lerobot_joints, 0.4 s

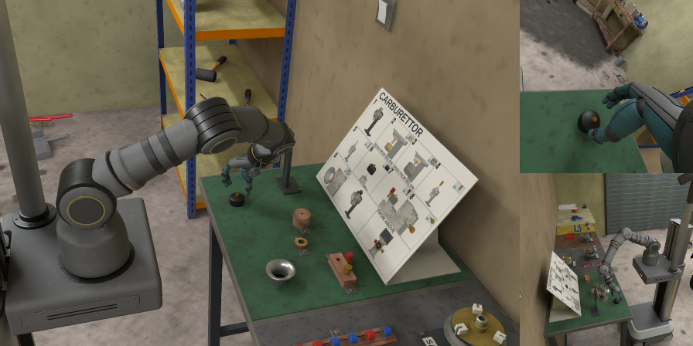R joints 5 58 41 83 3 57 -105, 425 260 52, 0 0 -100, -58 81 0, 51, tips 13 8 104, 20 71 105, 6 71 105. Torso joints 578. Base. Camera 89 -865 903, 27 78 -56, 95 -29 6
{"j1.pos": 5.4, "j2.pos": 57.6, "j3.pos": 40.6, "j4.pos": 82.8, "j5.pos": 3.2, "j6.pos": 57.0, "j7.pos": -105.5, "grip.pos": 63, "thumb_x.pos": 12.7, "thumb_y.pos": 7.8, "thumb_z.pos": 104.3, "index_x.pos": 19.7, "index_y.pos": 71.3, "index_z.pos": 105.0, "middle_x.pos": 5.7, "middle_y.pos": 71.2, "middle_z.pos": 105.5, "t1.pos": 578.5, "forward.pos": 0.0, "left.pos": 0.0, "turn_left.pos": 0.0}

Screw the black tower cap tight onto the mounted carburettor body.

{"j1.pos": 4.7, "j2.pos": 60.4, "j3.pos": 39.7, "j4.pos": 81.9, "j5.pos": 2.5, "j6.pos": 55.5, "j7.pos": -106.5, "grip.pos": 63, "thumb_x.pos": 12.8, "thumb_y.pos": 7.7, "thumb_z.pos": 104.3, "index_x.pos": 19.7, "index_y.pos": 71.5, "index_z.pos": 105.0, "middle_x.pos": 5.6, "middle_y.pos": 71.4, "middle_z.pos": 105.5, "t1.pos": 578.5, "forward.pos": 0.0, "left.pos": 0.0, "turn_left.pos": 0.0}
